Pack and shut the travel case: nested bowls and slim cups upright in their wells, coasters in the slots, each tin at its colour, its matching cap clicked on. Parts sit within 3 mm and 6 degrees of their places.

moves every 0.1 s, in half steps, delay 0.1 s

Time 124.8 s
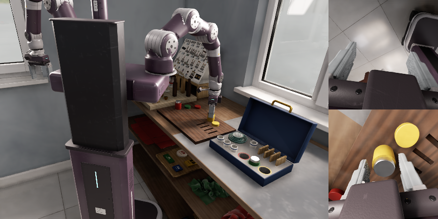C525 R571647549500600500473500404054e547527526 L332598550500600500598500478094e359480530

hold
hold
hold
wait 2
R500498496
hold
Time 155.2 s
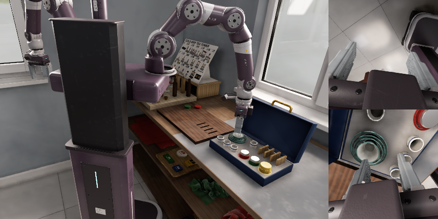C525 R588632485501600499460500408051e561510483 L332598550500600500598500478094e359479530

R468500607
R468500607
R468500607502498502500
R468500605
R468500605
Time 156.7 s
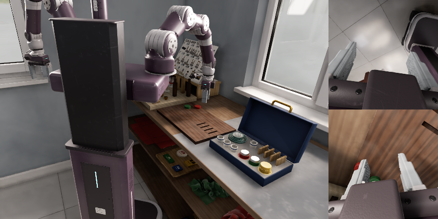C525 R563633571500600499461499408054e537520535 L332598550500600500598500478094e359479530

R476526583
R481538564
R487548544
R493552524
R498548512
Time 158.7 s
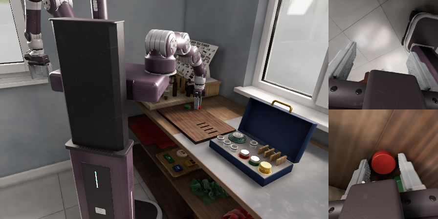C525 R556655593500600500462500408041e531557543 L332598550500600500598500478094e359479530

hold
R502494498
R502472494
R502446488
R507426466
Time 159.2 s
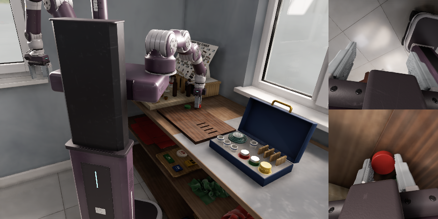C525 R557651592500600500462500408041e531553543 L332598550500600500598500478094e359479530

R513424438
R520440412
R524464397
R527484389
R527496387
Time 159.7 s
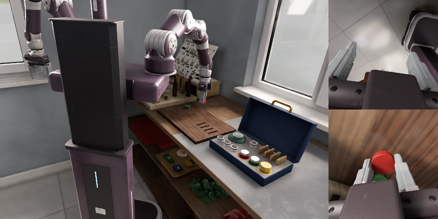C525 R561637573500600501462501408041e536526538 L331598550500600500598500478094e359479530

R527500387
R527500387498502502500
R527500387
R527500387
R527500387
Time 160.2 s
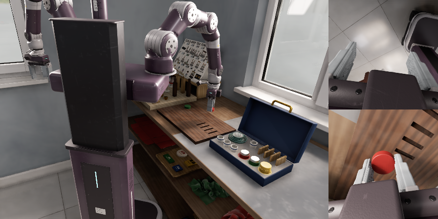C525 R568637543500600501461501408041e545516523 L332598550500600500598500478094e359479530

R529500387
R527500387500502500500
R527498389
R527498387
R527500387
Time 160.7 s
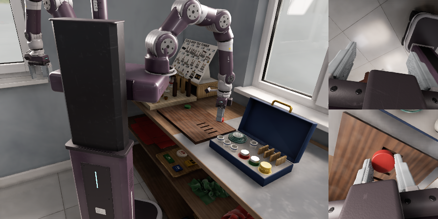C525 R576636514500600501460501408041e554513505 L332598550500600500598500478094e359479530

R527500387
R527500387
R527500387498502498500
R527498387
R527498387496502500500
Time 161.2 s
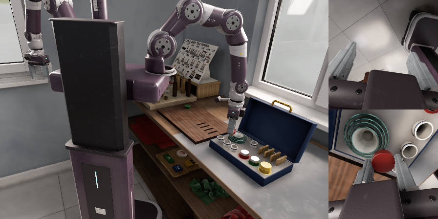C525 R583637484500600501459502409041e560512483 L332598550500600500598500478094e359479530

R527500389
R524504401
R520508414
R513518438
R509524460
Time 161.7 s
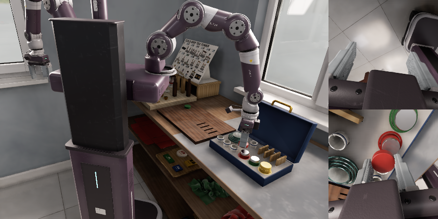C525 R589638458500600501459501409041e562515464 L332598550500600500598500478094e359479530

R504516480
hold
hold
R500500500
R500500500
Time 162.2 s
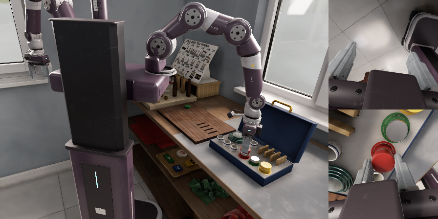C525 R590641455500600500459500409041e563519461 L332598550500600500598500478094e359479530

hold
hold
R500506500502500502500
R500512498504500504500
R500518498
R500520500
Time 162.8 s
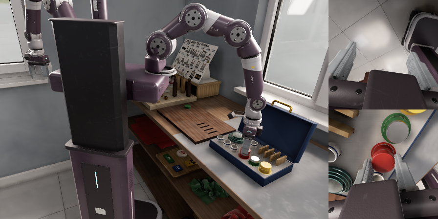C525 R590643455499600501459501409041e563521460 L332598550500600500598500478094e359479530

R500522500
R500526500
R500526500
R500520502
R500504500
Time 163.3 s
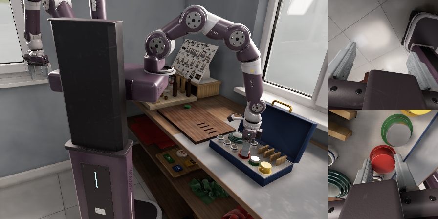C525 R590645455499600502459501409041e564524460 L331598550500600500598499478094e359479530

R500490500
R498476500
R498466500
R498476500
hold
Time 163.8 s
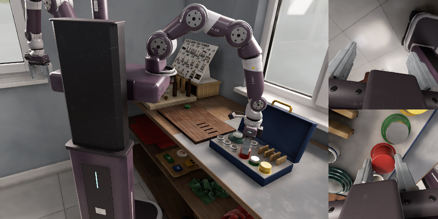C525 R590642455499600502459501409041e563520460 L332598550500600500598500478094e359479530

hold
hold
hold
hold
R498508500
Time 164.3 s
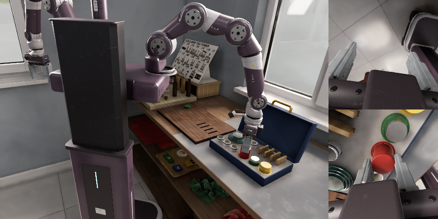C525 R590641455498600502459501409041e563519460 L332598550500600500598500478094e359479530

R500518500500502502500
R500522500
R500520500
R500512500
R500502500498500500510
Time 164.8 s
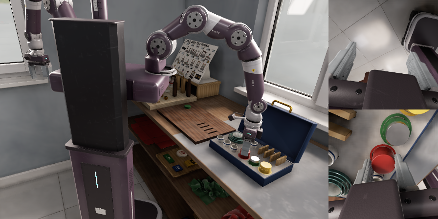C525 R590645455497600502458500409041e564523460 L332598550500600500598500478094e359479530

hold
hold
R500500500
R498496502
R498472504
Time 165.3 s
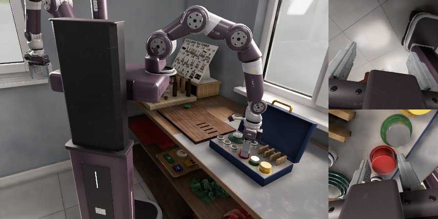C525 R590646455497600501458500409051e564524460 L332598550500600500598500478094e359479530

R498448512
R491442544
R484450578
R482466600
R479484610502500500500
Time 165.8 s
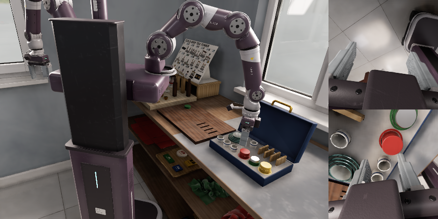C525 R588634464498600500458500409051e562512467 L332598549500600500598500478094e359479530

R477496612
R473498609502500500500
R469500609
R465500609
R465500609502500500500
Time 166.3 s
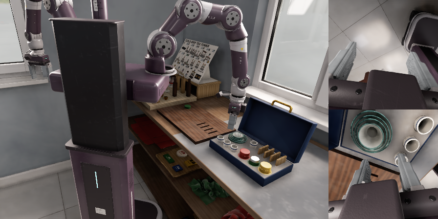C525 R582632493498600500458500409051e559509488 L332598550500600500598500478094e359479530

R464500607
R460500607502500500500
R458498605502500500503
R458498603
R458500605502500500500
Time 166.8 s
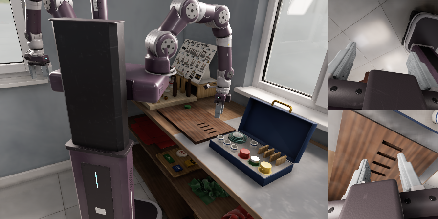C525 R572632521499600500458500409054e552509509 L332598550500600500598500478094e359479530

R456500603
R454500603502500500500
R454498603
R452498601502502500500
R452498601
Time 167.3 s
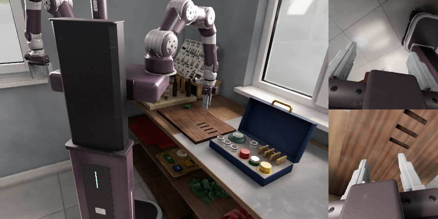C525 R560632549499600500458500409054e540511527 L332598550500600500598500478094e359479530

R452498601
R450500601502500500500
R452504599
R456514593
R460526581502500500500
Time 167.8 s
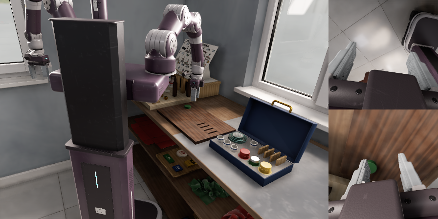C525 R547633577500600500457500410054e529518540 L332598550500600500598500478094e359479530

R469538561
R479546544
R489550526
R496550512
R498532502
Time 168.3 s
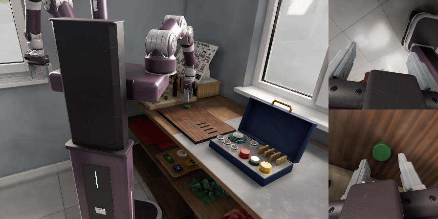C525 R540643592500600499457499410054e523535547 L331598550500600500598500478094e359479530

hold
hold
R502498498
hold
hold
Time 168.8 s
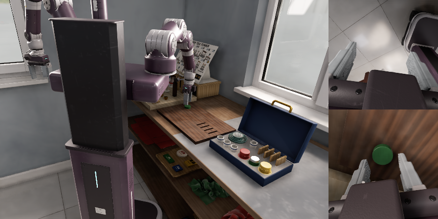C525 R539647592500600500457500410054e523539547 L331598550500600500598500478094e359479530

R502500498
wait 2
R502514498
R504528498
R504532496
R502528498
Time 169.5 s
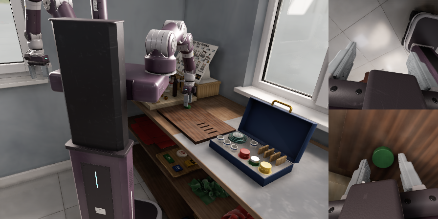C525 R540651592500600500457500410054e523542547 L331598550500600500598500478094e359479530

R500518498
hold
hold
hold
hold
R502498498500500500460
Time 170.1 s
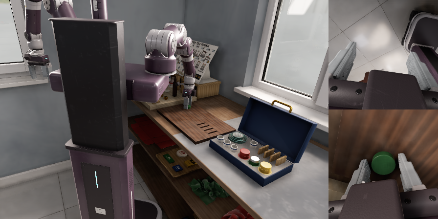C525 R540655592500600500457500410054e523547547 L331598550500600500598500478094e359479530

R502498498500500500460
R500498498500500500460
R500498498
R500494498
R502472498
R502446494
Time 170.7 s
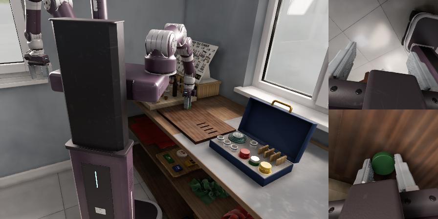C525 R540654592500600500457500410041e523546547 L332598550500600500598500478094e359479530

R506424480
R513412464
R521418442
R528436423
R534460407
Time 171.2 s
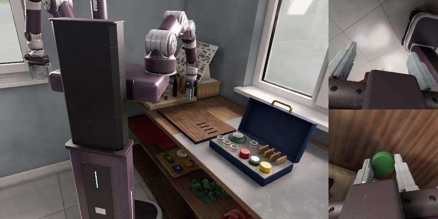C525 R542636586500600501457501410041e525524544 L331598550500600500598500478094e359479530

R538480399
R540494397
R540498397
R538500395
R538500395498498500500
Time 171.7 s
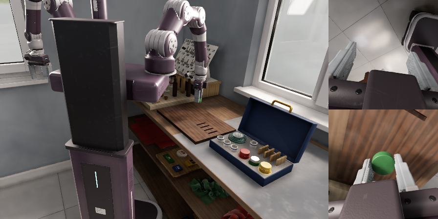C525 R552630560500600501457501410041e534510532 L332598550500600500598500478094e359479530

R540500395
R540500395
R538500397
R538500395
R540500395
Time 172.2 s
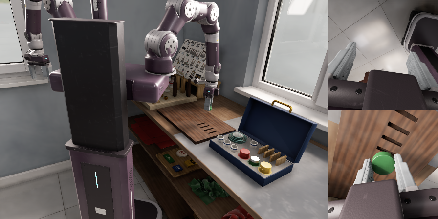C525 R563630533500600501458501409041e545506517 L332598550500600500598500478094e359479530

R538500395
R538500395
R540500395
R540500395
R538498395498498500500
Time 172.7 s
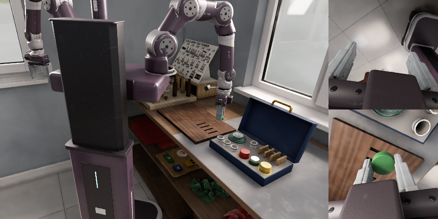C525 R573630505500600501457501410041e555505498 L332598550500600500598500478094e359479530

R538498395
R538500395
R540500395
R540498397
R538500397
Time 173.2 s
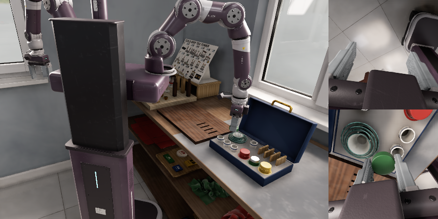C525 R584630478500600501458501409041e560506477 L332598550500600500598500478094e359479530

R538502397
R536506401
R534512407
R530520423
R523530441
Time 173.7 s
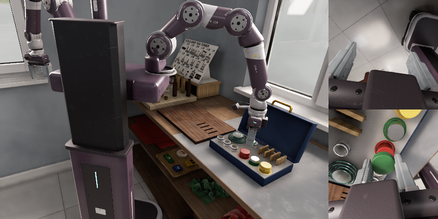C525 R594632452500600501458501409041e562512459 L332598550500600500598500478094e359479530

R513540464
R506542482
R502528494
hold
hold
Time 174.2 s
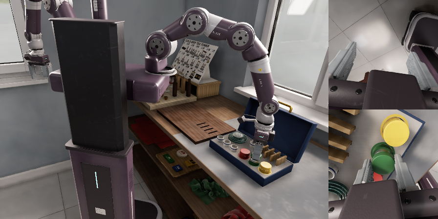C525 R597641443500600500458500409041e564522453 L332598550500600500598500478094e359479530

R498498500
hold
hold
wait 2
R498498502
hold
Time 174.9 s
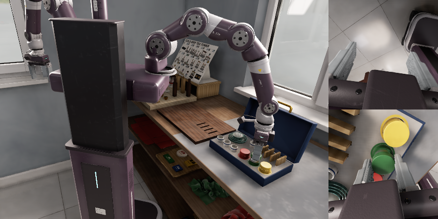C525 R597641443500600500458500409041e564522453 L332598550500600500598500478094e359479530

hold
hold
R500506500
R500512502
R500514502
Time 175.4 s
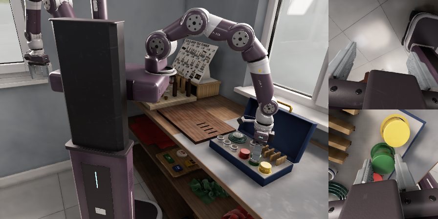C525 R597642443500600500458500409041e564523453 L332598550500600500598500478094e359479530

R500516500
R500518500
R498518500
R500518500
R498526500
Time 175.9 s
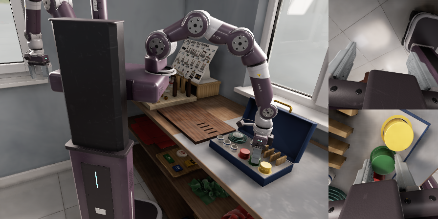C525 R597645443501600500458500409041e565526453 L331598550500600500598500478094e359479530

R498528500
R498522500
R498508500
R498492500
R498478500
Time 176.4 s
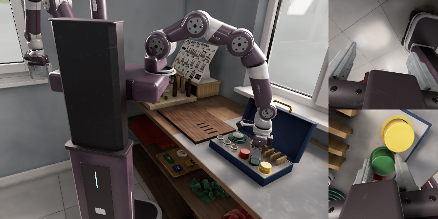C525 R597646443501600500458501409041e565527453 L332598550500600500598500478094e359479530

R500468500
R498476500
hold
hold
hold
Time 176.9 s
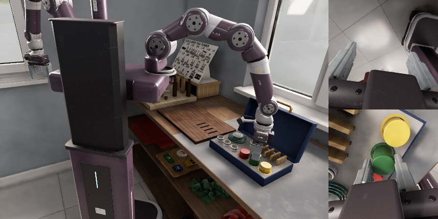C525 R597642443500600500458500409041e564523453 L332598550500600500598500478094e359479530

R500508500
R500516502
R500520502
R500518500
R500510500
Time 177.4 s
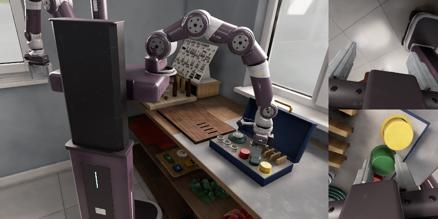C525 R597645443500600500458500409041e565526453 L332598550500600500598500478094e359479530

R500502500500498500510
hold
hold
hold
R498494500500502498500
R500474502502506496500
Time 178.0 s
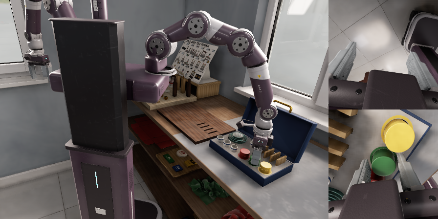C525 R597646443500600500459500409051e565527453 L332598550500600500598500478094e359479530

R502448504506512496500
R504422510510516494500
R508404516512520490500
R515398524512522488500
R521400534514524488494
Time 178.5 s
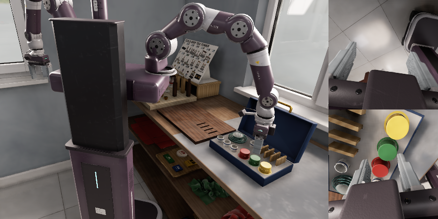C525 R598631445506600506448508415051e561513453 L332598550500600500598500478094e359479530

R529408547514524488500
R539414557512524488490
R546424567512522488500
R552434575512522488495
R556440579510524486500
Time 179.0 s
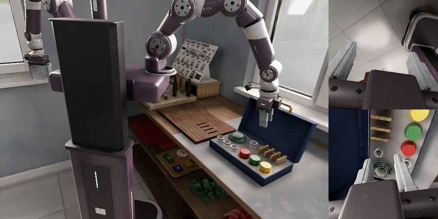C525 R607607457520597513433523430039e555495460 L332598550500600500598500478094e359479530

R556444579510524486495
R556444579510522484500
R556446577508522484497
R554464571506520486500
R551486561504514490500
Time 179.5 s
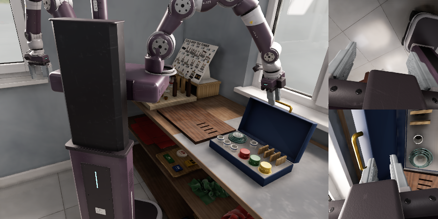C525 R622592478536592514423538448026e553488472 L332598550500600500598500478094e359479530

R543508543502508494500
R533524525
R518520510
R506506502
hold
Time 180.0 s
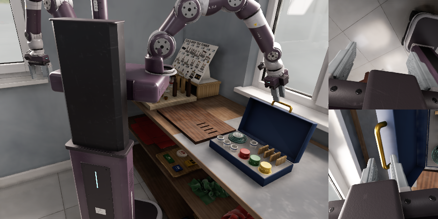C525 R632594488541590513422542454026e558492478 L332598550500600500598500478094e359479530

hold
hold
hold
R510512500
R516526498
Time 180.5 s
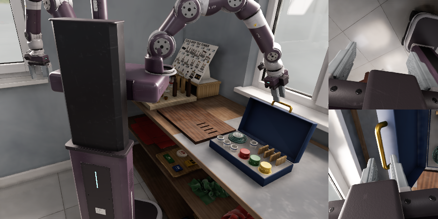C525 R632594488541590513422542454026e558493478 L332598550500600500598500478094e359479530

R518534500
R514530502
R508516502
hold
R498498500
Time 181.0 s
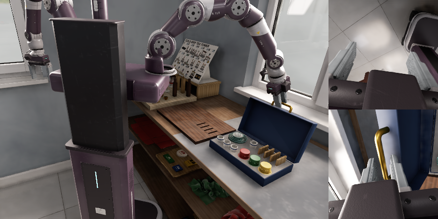C525 R636601488541590513422542454026e563499478 L332598550500600500598500478094e359479530

R498498500502500500486
hold
hold
hold
R496498498
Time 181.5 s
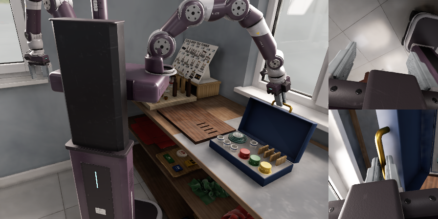C525 R636601488541590514422543455012e563499478 L332598550500600500598500478094e359479530

R476492487500500498500
R457484475502500496500
R435484462504500496500
R421488454504498496500e427486472 Le498500500
R415496452502498494500
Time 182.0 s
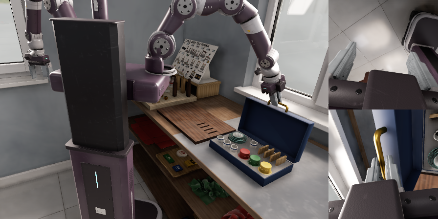C525 R626598482544589516423546455013e556495475 L332598550500600500598500478094e359479530

R415506452502500496500
R419516452502500496500
R421526452502500496500
R423536454502500496500e440524481 Le498500500
R427542456504500496500e462518479
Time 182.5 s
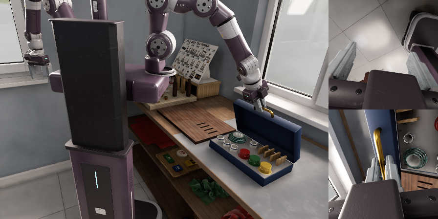C525 R603601469548586518426551456012e533497468 L332598550500600500598500478094e359479530

R431548458504500496500e485514474
R437556461502500494500e499518468
R443564463502500494500e509528462
R447570465502500496500e517538456
R453574467500500494500e517550452 Le500500500
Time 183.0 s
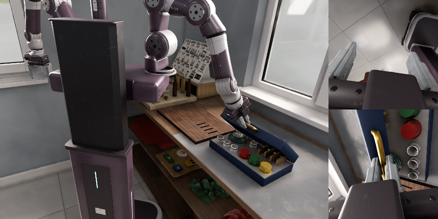C525 R585616459552583521428556458012e529504460 L332598550500600500598500478094e358479530

R459578471500500494500e517560452 Le498500500
R467578477502502496500e515566452 Le498500500
R474574483502502496500e515566456 Le498500500
R482562488500500496500e513558464 Le498500500
R488550492500500496500e511548472 Le498500500
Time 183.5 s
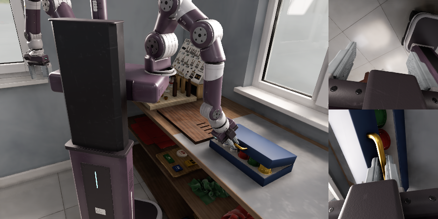C525 R575637453556580523431560460012e533520447 L332598550500600500598500478094e358479530

R494538496e513538478
R496530498e512530484 Le500502498
R498524500500500500500e508524488 Le498500500
R498518500e506520490
R500510500
